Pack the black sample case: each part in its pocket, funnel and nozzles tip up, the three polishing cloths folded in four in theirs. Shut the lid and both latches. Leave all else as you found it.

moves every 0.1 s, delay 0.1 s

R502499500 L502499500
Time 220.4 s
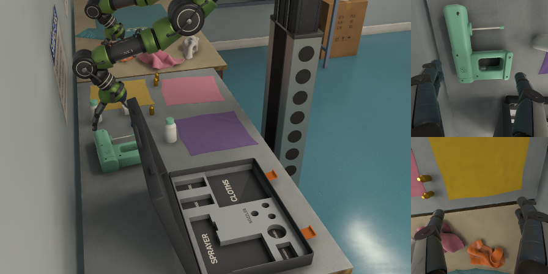C535 R397690691500600500402500478126t500425646i512574647m488574647e462606684 L423691546500600500597500522126t500575645i512426647m488426647e484602560

hold
R501499501500499501500 L502499500500501500500
R500499503499498502500 L502498500500502500500
R500499506498497503500 L502498500500504500500
R500500509498496504500 L502498499500506500500
R500500511497495505500 L503499499500507500500
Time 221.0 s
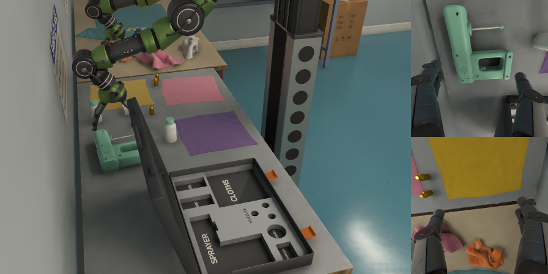C535 R396690691499600499403498476126t500425646i512574647m488574647e463606685 L423690546500600500598500520126t500575645i512426647m488426647e484602560

R500499514497494507500 L503499499500509500500
R500498517497492508500 L503499499500510500500
R501498520497490509500 L503499498500512500500
R501497523498489510500 L503499498500513500500
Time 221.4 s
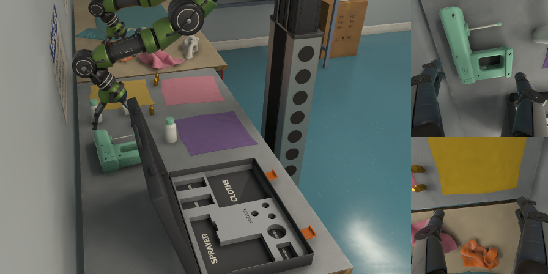C535 R396691696492600495405491470126t500425646i512574647m488574647e467610687 L423691545500600500599500511126t500575645i512426647m488426647e484602560

R503496524498488510500 L503499498500515500500
R505494525499487510500 L503498498500515501500
R507492525499487509500 L503498498500515501500
R509491526500487509500 L503498498500515500500
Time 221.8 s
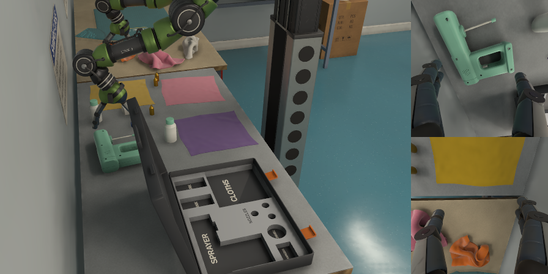C535 R396690703483598491411480459126t500425646i512574647m488574647e474615689 L423691545500600500600500496126t500575645i512426647m488426647e485603561

R511490525501487509500 L503499499500515500500
R513489525502486509500 L502499498500515500500
R515488525503486508500 L502499498500515500500
R517486525504486507500 L502499497499515500500
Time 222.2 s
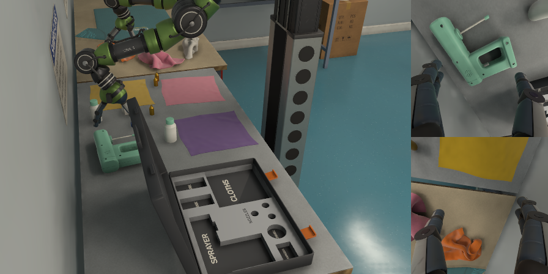C535 R398687711475596488421472446126t500425646i512574647m488574647e483620691 L424690544500600501598500479126t500575645i512426647m488426647e487605563

R519485525505487507500 L503499498499515500500
R520484525505487506500 L503500498500515500500
R522484524506487506500 L503499498500515500500
R524483524507487505500 L502499498500515500500
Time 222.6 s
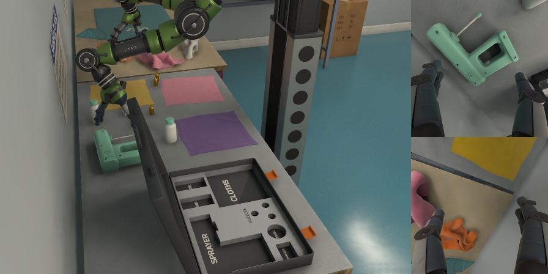C535 R403682719469594487432469434126t500425646i512574647m488574647e492624691 L424690543500600500593500463126t500575645i512426647m488426647e489607564

R526481523508486504500 L502499498500515501500
R528480523508487503500 L502499498500515501500
R530479523509487502500 L503499498500515500500
R531478523509487502500 L502499498500515500500
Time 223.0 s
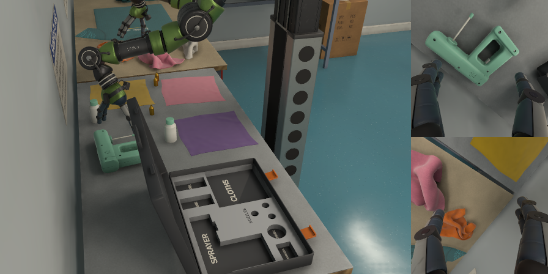C535 R410677727466594490444471422126t500425646i512574647m488574647e501627690 L424690543500600500586500448126t500575645i512426647m488426647e491609565

R533477522510488501500 L503500498500515500500
R534476521510488501500 L503500498500515500500
R536475520511489500500 L502499497499515500500
R537474520512489499500 L502499498500515500500
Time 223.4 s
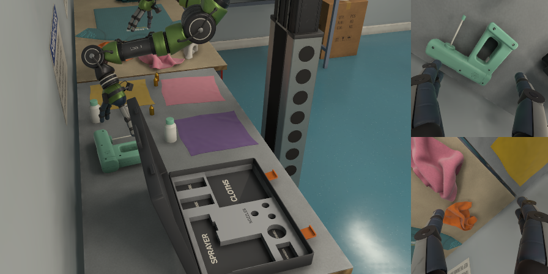C535 R420670735466594494456479413126t500425646i512574647m488574647e510629689 L425690542500600500576500435126t500575645i512426647m488426647e494611566

R539473519512489498500 L502499498500515500500
R540472518513489497500 L502499498500515501500
R541471518513490497500 L502499498500515501500
R543470517513491496500 L503500498500515500500
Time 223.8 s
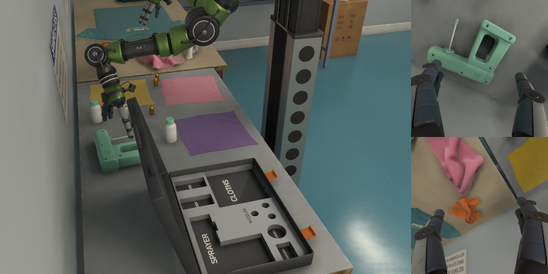C535 R432662741467594502468491406126t500425646i512574647m488574647e519630685 L425690542500600500564500423126t500575645i512426647m488426647e497614567

R542469515513492495500 L502499498500515500500
R541470513513492495500 L502500498500514500500
R538472511512493495500 L502500498500512501500
R535475510510495495500 L502499498499511500500
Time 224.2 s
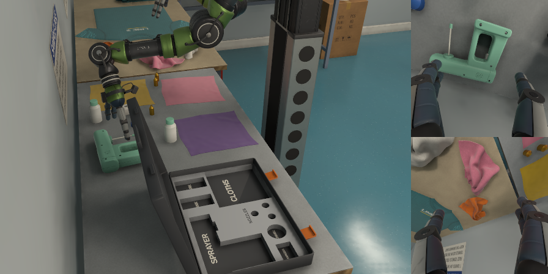C535 R445652747471595513477506403126t500425646i512574647m488574647e527630681 L425690541500600501551500414126t500575645i512426647m488426647e500616568

R530478508509496496500 L502499498499509500500
R524482506507497496500 L502500499500508500500
R519486504506498497500 L501500499500506501500
R514490502504498497500 L501499499500504501500
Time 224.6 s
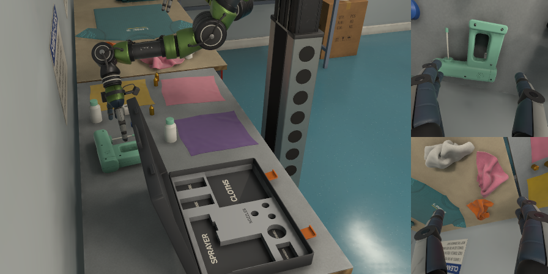C535 R455645750474594521483517403126t500425646i512574647m488574647e532630677 L426690541501600500541500409126t500575645i512426647m488426647e502617568

R509493501
L501499500500501500500
hold
hold
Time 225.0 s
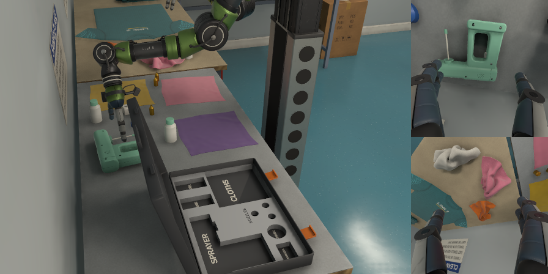C535 R458642751476594524485521403126t500425646i512574647m488574647e534630676 L426690541500600500537500407126t500575645i512426647m488426647e503618568

hold
hold
hold
R502499500 L502499500
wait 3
R502500500
R502504500e500505500 L501504499e499505500
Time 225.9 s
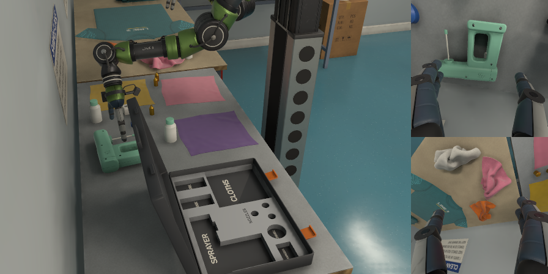C535 R458642751476594524485521403126t500425646i512574647m488574647e534630676 L426690541500600500537500407126t500575645i512426647m488426647e503618568

R502512500e500513500 L501512499e499513500
R501522500e501521500 L501522499e499521500
R501530500e502526499 L501530500e498525500
R501533500e502528499 L501533500e498527500
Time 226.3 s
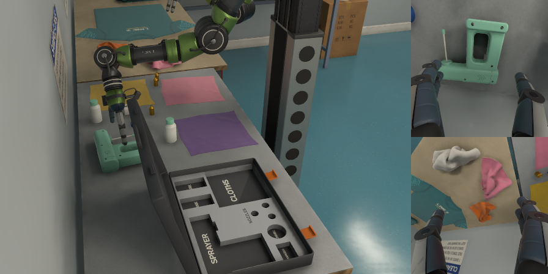C535 R459647751476594524485521403126t500425646i512574647m488574647e534633676 L426695541500600500537500407126t500575645i512426647m488426647e503621568

R501532499e502528499 L501532500e498528500
R501529499e501528500 L501529500e499528500
R501528500e500528500 L501527500e499528500
R501527500e500528500 L501526500e499528500
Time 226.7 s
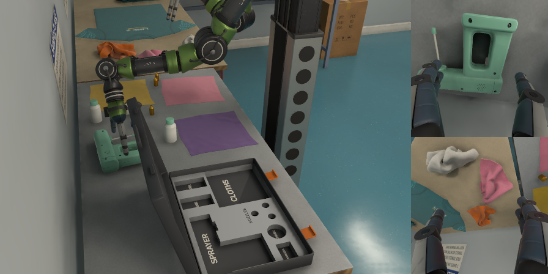C535 R458657751476594524485521403126t500425646i512574647m488574647e534641675 L426705541500600500537500407126t500575645i512426647m488426647e503630568

R501524500e498528501 L501523500e500528500
R501516500e497524502 L501516500e501524500
hold
hold
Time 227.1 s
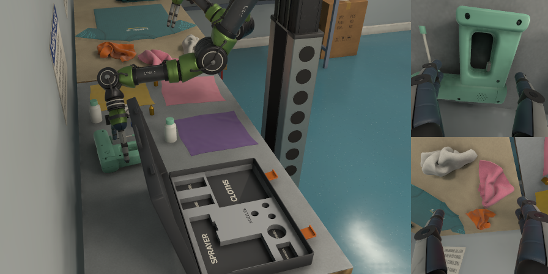C535 R458664751476594524485521403126t500425646i512574647m488574647e534650676 L426712541500600500537500407126t500575645i512426647m488426647e503638568

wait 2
Lt500499500i500501500m500501500
L502501499t500491500i500509500m500509500
L502502498t500494502i500503501m500503501
L503503497t500484504i500512503m500512503
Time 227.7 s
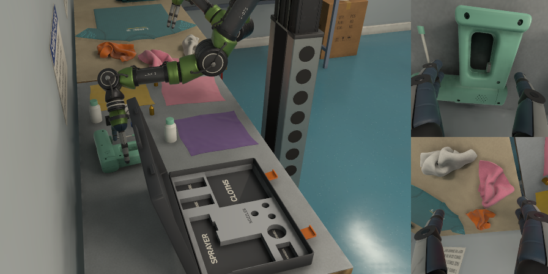C535 R458665751476594524485521403126t500425646i512574647m488574647e534652676 L426713541500600500537500407126t500572646i512429647m488429647e503640568

L504504497t500497499i500504499m500504499
L504504497t500500498i500502499m500502499
L504504497t500503497i500499498m500499498
Lt500493501i500506501m500506501
